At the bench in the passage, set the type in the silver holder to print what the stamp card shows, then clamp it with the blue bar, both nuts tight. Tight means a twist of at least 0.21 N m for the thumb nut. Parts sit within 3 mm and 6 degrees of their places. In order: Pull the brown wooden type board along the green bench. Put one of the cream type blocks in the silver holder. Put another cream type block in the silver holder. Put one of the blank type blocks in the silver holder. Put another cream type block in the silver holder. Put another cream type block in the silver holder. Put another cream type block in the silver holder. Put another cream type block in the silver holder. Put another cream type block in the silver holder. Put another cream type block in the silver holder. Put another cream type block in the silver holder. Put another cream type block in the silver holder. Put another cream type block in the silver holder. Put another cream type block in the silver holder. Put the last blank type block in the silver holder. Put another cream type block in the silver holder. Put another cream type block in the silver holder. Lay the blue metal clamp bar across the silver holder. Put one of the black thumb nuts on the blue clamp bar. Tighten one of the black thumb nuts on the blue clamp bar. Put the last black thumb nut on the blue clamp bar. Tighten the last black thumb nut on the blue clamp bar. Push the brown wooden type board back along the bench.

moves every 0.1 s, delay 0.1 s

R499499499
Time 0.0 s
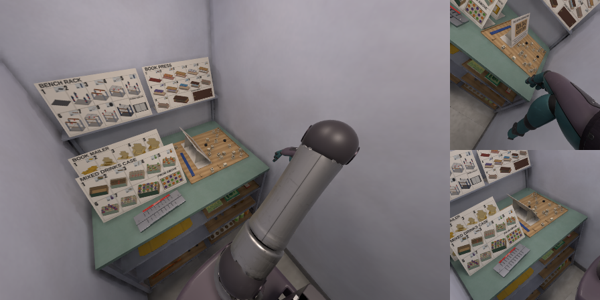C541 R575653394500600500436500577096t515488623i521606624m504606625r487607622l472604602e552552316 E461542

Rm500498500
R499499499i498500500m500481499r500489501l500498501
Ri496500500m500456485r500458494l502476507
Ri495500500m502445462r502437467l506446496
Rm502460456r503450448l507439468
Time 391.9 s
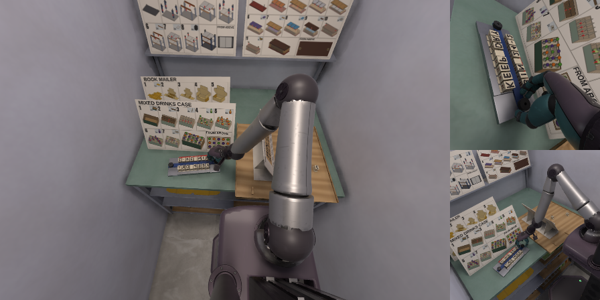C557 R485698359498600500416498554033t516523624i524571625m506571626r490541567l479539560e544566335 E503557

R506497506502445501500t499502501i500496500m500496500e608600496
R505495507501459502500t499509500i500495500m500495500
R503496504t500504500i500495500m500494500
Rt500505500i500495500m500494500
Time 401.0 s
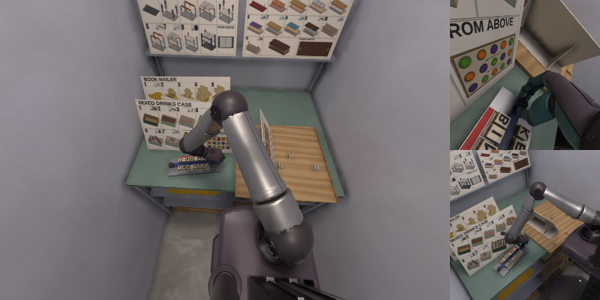C557 R486698362504600501600496508019t514530624i524562625m507565625r490543556l478542551e503576332 E503557

R500499498499522501500t504524491i498490496m499489495
R500499498
Rt503517494i498493497m499491496
Ri498492498
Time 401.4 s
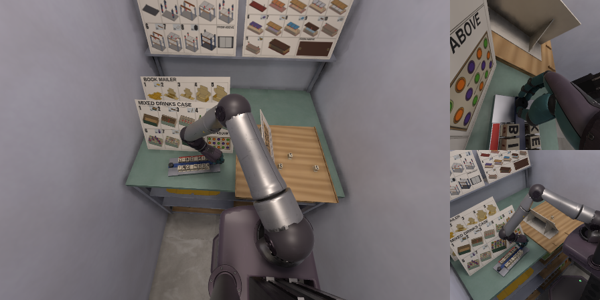C557 R486698361503600499595497470019t515530624i524563625m506565625r490543556l478542551e505581335 E503557

Rt502513496i498493498m500493498
Rt500505499i500497499m500498499
Rt499499500i500501500m500501500
Rt499497500i500503500m500503500
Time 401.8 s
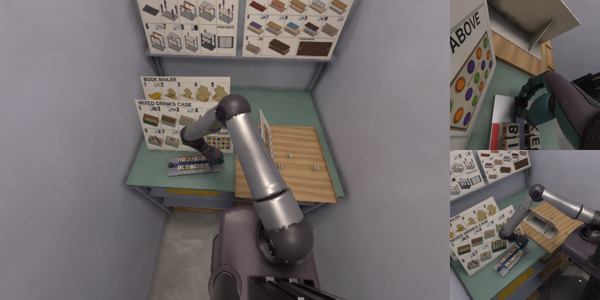C557 R486698361503600499595497470021t516529624i524564625m506566625r490543556l478542551e506581335 E503557

Rt500495500i500505500m500505500
Rt499494500i500505500m500505500r500498503l501498502
Rt500496500i500504500m501502500r500499503l500498505
Rr500498506l501498505
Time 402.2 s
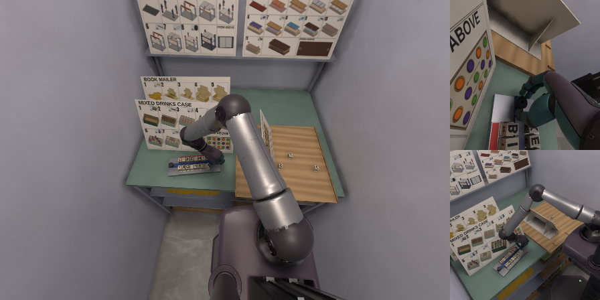C557 R486698361503600499595497470032t515524624i524570625m506571625r490542558l479540552e506581336 E503557

R501500500500497500500i499500500r500499504l500499502
R501500500500479500500l500500502
R501500499500458500500r500500502l500500502
R501498498501443500500r500500502
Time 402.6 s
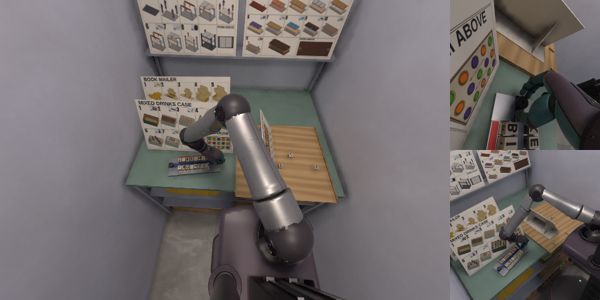C557 R486699361503600499599497483033t515523624i523570625m507570625r490541562l478539556e505581335 E503557

R501498498501437500500r500500502l501500502e492470480
R501498498501436500500r500500502
R501499498501436500500r500500502
R501499498501436500500l500500501
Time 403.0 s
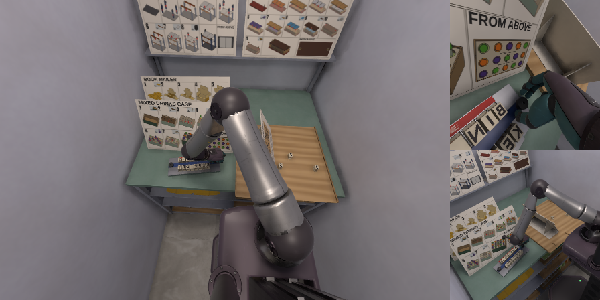C557 R486698362503600502583497555033t515523624i523570625m507570625r490541565l479539559e503571329 E503557

R501499498500437500500e501477484
R502499497500441500500
R502499496499445500500e524489504
R503500496499447501500e551497521
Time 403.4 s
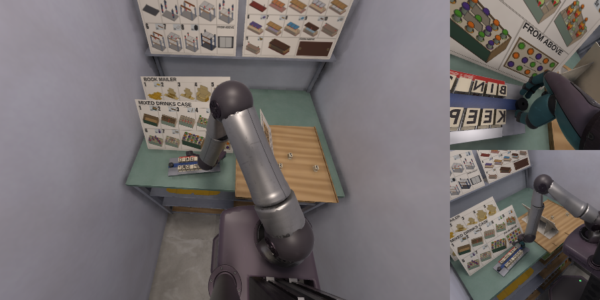C557 R486698362501600504524496597033t515523624i523570625m507570625r490541566l478539560e503563324 E503557

R503499498500447501500e568502527
R502499499500445502500
R501499499500444502500
R501499499500442502500
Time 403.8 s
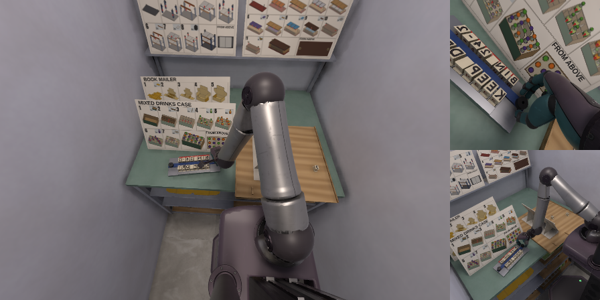C557 R486698361499600502460498591033t515523624i523570625m507570625r490541566l478539560e522563331 E503557

R502499499500441502500
R503499500500440502500
R505499502501441501500e629583503
R506498506502443501500t500501500i500498500m500498500e612602496
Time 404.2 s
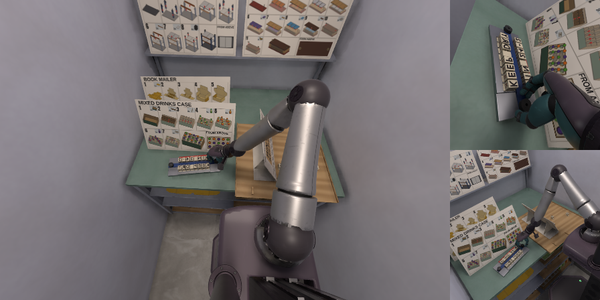C557 R485699359497600499409498542033t515523624i523570625m507570625r490541566l478539560e554571337 E503557

R506496507502457502500t500510500i500496500m500495500e572585493
R504496505500476502500i500496500e536553494
Rt500503500i500496500m500495500e512521497
Ri500499500m500498499
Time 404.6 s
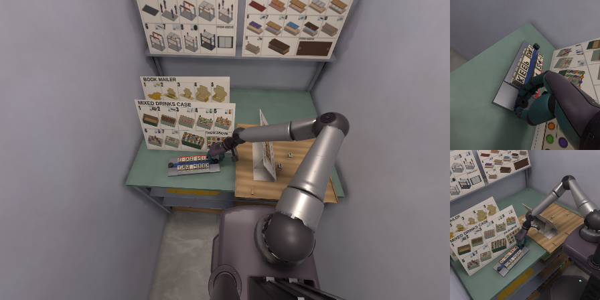C557 R486698361497600500400497496023t516529624i523567625m507567626r490541566l478539560e583598336 E503557

R500500499500513500500t500511497i499495499m499493498r500500499l500500499
R499501498500532500500t502522493i499490497m499489495r500500497l501500497
R499501497500547500500t502528490i499487496m499486494
R499500497500553500500t503526490r500500497l501501497e390409503
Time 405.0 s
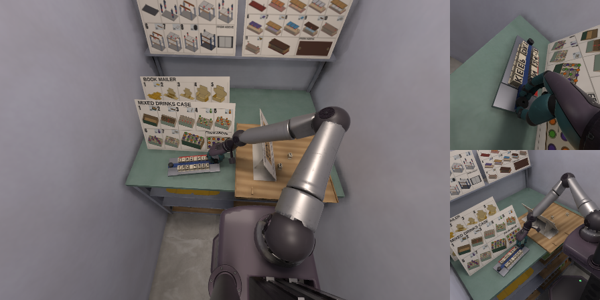C557 R486698361497600500401497517020t515530624i523565625m506565625r490541564l479539558e579593336 E503557

R499498499500554500500t504527490r500500497l501501497
R500498500501556499500t506527490i498491497m500486495
R501498501502557499500t507527490r500500497l500500498
R501498501502557499500l500500498
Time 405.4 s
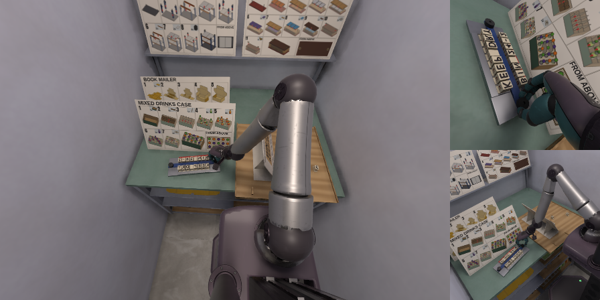C557 R486698360497600501432497574019t513530624i524563625m506566625r490541561l479540554e543566335 E503557

R501499500501555498500m499486494r500501497l500500498
R501499500500554498500
R501499500500552498500r500501498l500501499
R500498500501551499500e451503478
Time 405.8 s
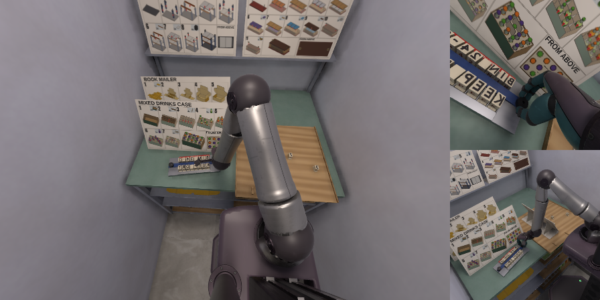C557 R486698361499600503492497600020t516530624i523564625m506565625r490541558l479540552e513562328 E503557

R500498501501554499500e478511496
R500499501500558499500t502528489i499489497r499501499l500501499
R501499499499562500500
R500499498499564500500
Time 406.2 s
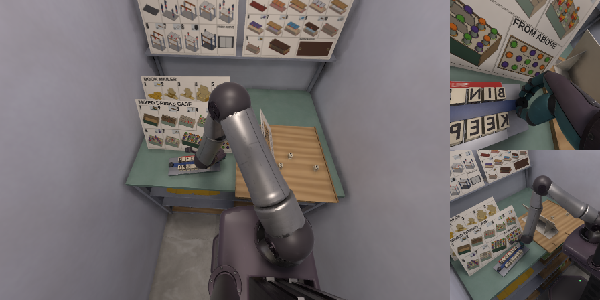C557 R486698362501600504555496583019t516530624i524564625m506564625r490542556l478541551e502564324 E503557

R500499498499564500500
R501499498498564500500
R501499498498564500500
R501499498499563500500
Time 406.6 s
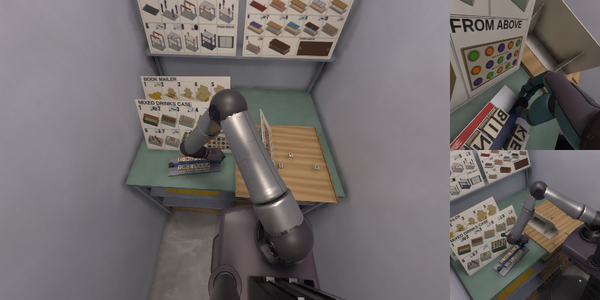C557 R486698362503600502598497521019t516530624i524564625m506565625r490542556l478542551e502573329 E503557

R501499498499547500500
hold
R500499497
Rt502526490m500488495
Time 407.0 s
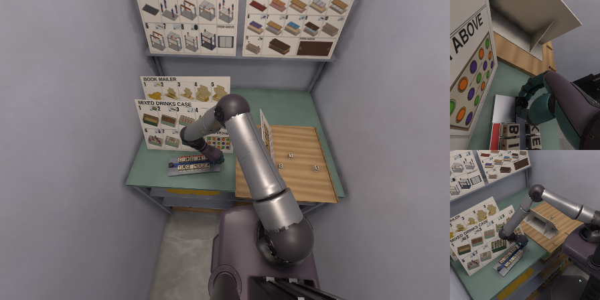C557 R486698362503600499596497471019t516530624i524564625m506565625r490542556l478542551e505581335 E503557

hold
Rt502523492i498491497m499489496
Rt500510497i499496499m499495498
Rt500499500i500501500m499500500
Rt500497500i500503500m500503500
Rt500496500i500504500m500505500
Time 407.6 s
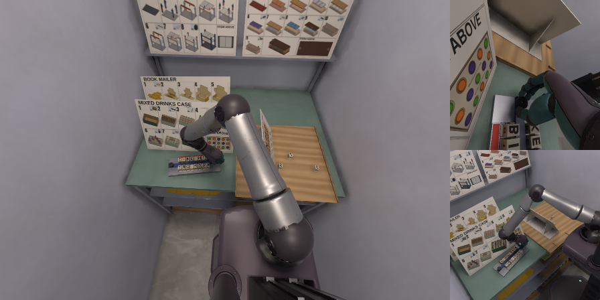C557 R486698362503600499595496470023t516528624i524565625m506566626r490542556l478542551e505581335 E503557

R500500499500500500500t499495500i500505500m500506500r500499502l501498502
Rm500503500r500498506l501497503
Rt499498500l500498505
R501499499500498500500i499500500
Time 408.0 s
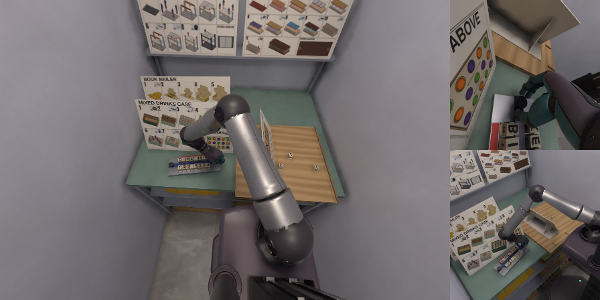C557 R486698362504600499595496470033t516523624i524570625m506571626r490541560l479539554e505581335 E503557

R501499499500482501500r500500502l500500502
R501499500500462501500r500500502l501500502
R501499499500445500500
R501499498501438500500r500500502l501500502e490472480
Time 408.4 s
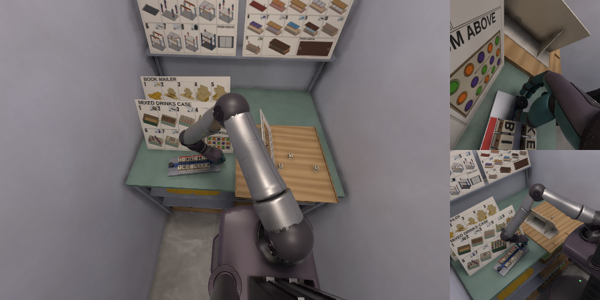C557 R486698362503600500600497497033t515523624i523570625m506571626r490540563l478539557e504579334 E503557

R500499498501436500500r500500502
R501498498500436500500l500500502
R501498498500436500500r500500501
R501499498501437500500e500477484
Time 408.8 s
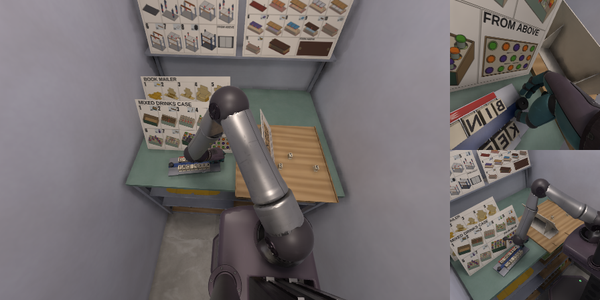C557 R486698362503600502574497567033t515523624i523570625m506571626r490540565l479539559e502569327 E503557

R501499496500440500500
R502500495500445500500
R503500496499448500500e544495518
R503500497500448501500e563501527
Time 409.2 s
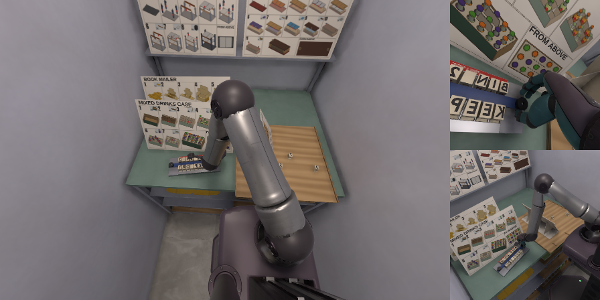C557 R486698362501600503512496599033t515523624i523570625m506571626r490540566l478539560e504562324 E503557

R502499499500447502500
R501499499500445502500
R501499499500443502500
R502499499500442502500e602525517
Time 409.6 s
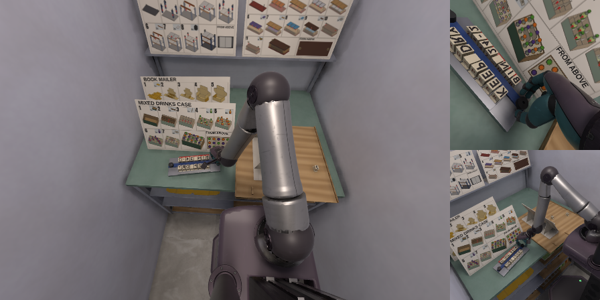C557 R486698361499600502449497586033t515523624i523570625m506571626r490540566l478539560e525563332 E503557

R503499499500442502500
R504499501500442501500
R505498504501443501500e616592499
R507497507502450501500t500505500i500495500m500495500e586590494
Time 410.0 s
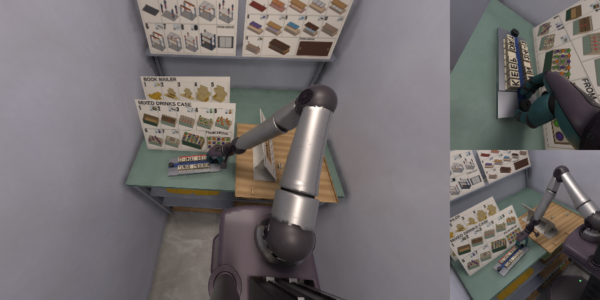C557 R485699360498600499405498532032t515523624i523570625m506570625r490540566l478539560e561575337 E503557

R504497505501468503500m500495500e544560495
R502498502500485502500i500495500m500495500e518530497
Rt500504500i500495500m500499499
R501499500t500504500i500499500m500500499
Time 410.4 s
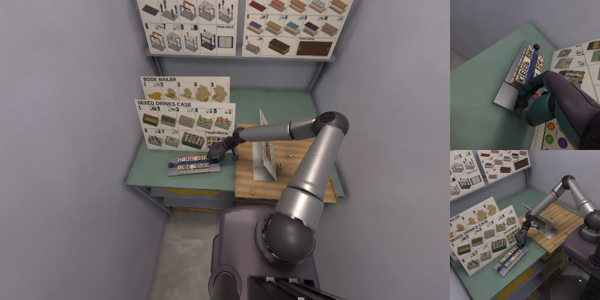C557 R487698361496600500400496495024t515528624i524566626m506567626r490540566l478539560e582597336 E503557

hold
Rt500507498i499494498m500494498l501500499
Rt501516494i498488496m500488496r500500497l501500497
Rt502525490i498483494m499484494
Rt502525490i498484495r500500497l501500497
